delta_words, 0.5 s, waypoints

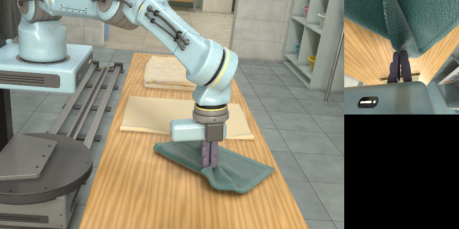R 109 391 702, 10 99 -7, 99 -9 11, 3. Camera 439, 3 39 92, 100 -8 0

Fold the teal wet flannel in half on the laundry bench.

R right 40 up 30 away 30 tipnear 15 ccw 17 tipleft 7 close 3
